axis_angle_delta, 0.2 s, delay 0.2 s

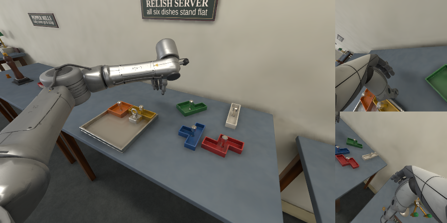R 378 -417 298, 0 0 -100, 100 0 0, 104, tips 9 -10 133, 25 112 135, 7 113 135, -11 113 131. L 757 221 135, -1 2 -100, -79 -61 0, 40, tips 14 -22 134, 25 -78 136, 7 -78 136, -11 -79 131. Base. Head 15 36. Camera 139 21 470, 78 21 -59, 26 -97 0

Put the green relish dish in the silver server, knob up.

right position: 0.0 0.0 0.0; rotation: 0.58 -0.76 0.28 0.1
left position: 3.4 -10.2 -2.4; rotation: -0.07 -0.07 1.00 10.0; gripper: 4.0; thumb: 0.0 0.0 0.0; middle: 0.0 0.0 0.0; ring: 0.0 0.0 0.0
base: 0.0 0.0 0.0
